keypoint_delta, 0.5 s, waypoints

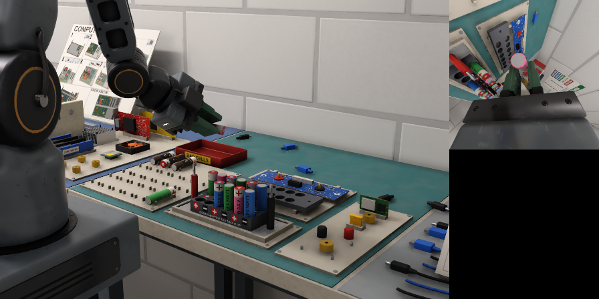R -31 262 1033, 72 59 38, 26 -72 64, 16. Base. Camera 1213, 0 29 96, 100 1 0

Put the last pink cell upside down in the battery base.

R505480489507497481515519432 B500500500
